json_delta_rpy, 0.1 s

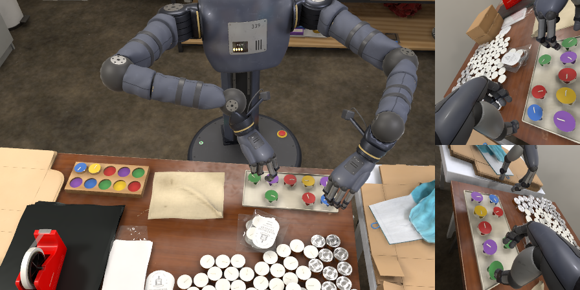R 531 -19 66, 0 0 -100, 84 55 0, 48, tips 15 15 124, 24 78 125, 6 78 125, -10 40 66, -21 39 59. L 654 162 89, 0 0 -100, -51 86 0, 36, tips 15 -22 125, 21 -72 125, 4 -73 125, -12 -73 122, -28 -74 109. Base. Camera 1263 -165 1032, -66 2 -76, 10 99 -5

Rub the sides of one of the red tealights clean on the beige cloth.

{"right": {"position": {"x": 4.2, "y": 22.0, "z": -4.2}}, "left": {"position": {"x": 1.1, "y": 8.4, "z": 0.1}}}
